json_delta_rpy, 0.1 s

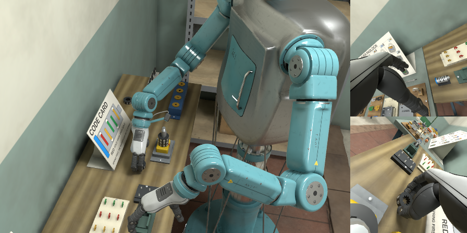R 428 -11 815, 0 0 -100, 43 90 0, 34, tips 15 21 124, 21 70 125, 4 70 125. L 457 396 1029, 0 0 -100, -100 0 0, 96, tips 15 12 123, 21 -106 124, 4 -106 125. Base. Camera 589 965 1833, -21 -75 -63, -97 24 5

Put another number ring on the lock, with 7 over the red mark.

{"right": {"position": {"x": -0.9, "y": 0.4, "z": 10.0}, "rotation": {"roll": 0.0, "pitch": 0.0, "yaw": 1.5}, "grip": 0.20}}
